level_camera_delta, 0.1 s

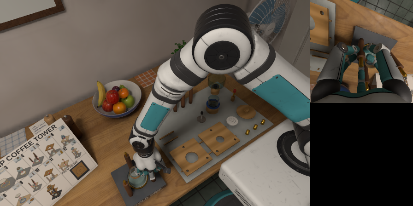R -104 819 389, 0 100 0, -100 0 8, 27, tips 0 -21 146, 20 -6 146, 13 18 146, -13 18 146, -20 -6 146. Base. Camera 949, -8 73 68, 99 10 0

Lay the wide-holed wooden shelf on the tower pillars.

R500500500500500500504t500498501i503499500m501501501r499502501l498500500 B500500500
